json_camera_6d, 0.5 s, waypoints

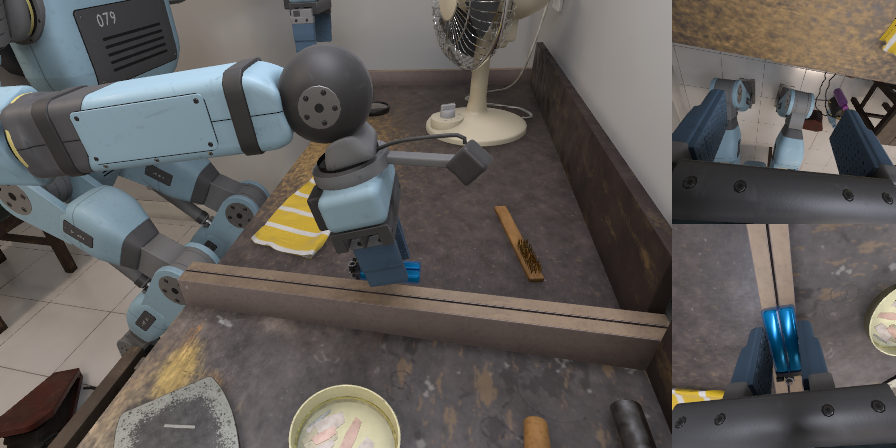R 51 37 421, 35 82 46, -19 54 -82, 25. L -41 -355 813, 8 83 55, -25 55 -80, 94. Camera 357, -8 -83 -55
{"right": {"position": [0.051, 0.037, 0.421], "rotation": [0.918, -0.195, -0.345, -0.192, 0.542, -0.818], "gripper": 0.025}, "left": {"position": [-0.041, -0.355, 0.813], "rotation": [0.965, 0.077, -0.252, -0.252, 0.547, -0.798], "gripper": 0.094}}

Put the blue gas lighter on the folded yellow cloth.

{"right": {"position": [-0.004, -0.026, 0.531], "rotation": [0.828, -0.529, 0.183, 0.460, 0.456, -0.762], "gripper": 0.016}, "left": {"position": [-0.041, -0.355, 0.813], "rotation": [0.965, 0.077, -0.252, -0.252, 0.547, -0.798], "gripper": 0.094}}
